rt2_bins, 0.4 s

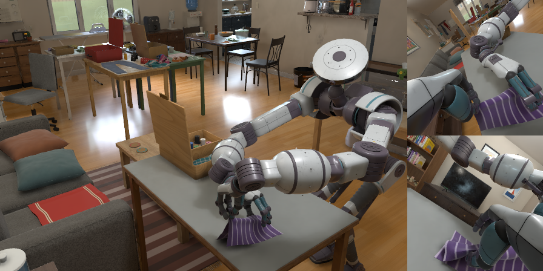R 792 312 49, -11 48 -87, -18 85 50, 56, tips 21 20 153, 30 96 155, 5 96 154. L 929 336 135, 0 0 -100, -20 98 0, 0, tips 21 -54 150, 30 -67 153, 6 -67 153. Base. Camera 1440 1294 915, -36 -84 -40, -91 41 -3

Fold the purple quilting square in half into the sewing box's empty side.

0 116 126 128 128 128 128 134 128 128 128 128 128 128 128 128 128 128 128 128 128 128 128 255 128 128 128 128 128 128 128 128 128 128 128 128
